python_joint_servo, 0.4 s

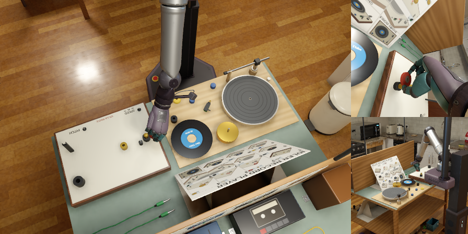R joints 23 63 3 83 58 -14 -82, 638 -261 144, -6 -37 -93, 99 -17 0, 24, tips 15 19 124, 15 70 125, 6 45 62, -10 42 56, -22 41 51. Torso joints 908. Base. Camera 1055 -263 1161, -42 8 -91, 20 98 0
arm.servo_j([0.394, 1.098, 0.048, 1.448, 1.012, -0.240, -1.426])
arm.gripper.move(0.024)
arm.move_thumb(0.015, 0.019, 0.124)
arm.move_index(0.015, 0.070, 0.125)
arm.move_middle(0.006, 0.045, 0.062)
arm.move_ring(-0.010, 0.042, 0.056)
arm.move_little(-0.022, 0.041, 0.051)
torso.move(0.908)
base.move(0.000, 0.000, 0.000)

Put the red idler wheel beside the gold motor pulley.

arm.servo_j([0.505, 1.181, 0.057, 1.320, 0.917, -0.162, -1.442])
arm.gripper.move(0.008)
arm.move_thumb(0.016, 0.028, 0.122)
arm.move_index(0.016, 0.063, 0.124)
arm.move_middle(0.006, 0.044, 0.063)
arm.move_little(-0.021, 0.041, 0.051)
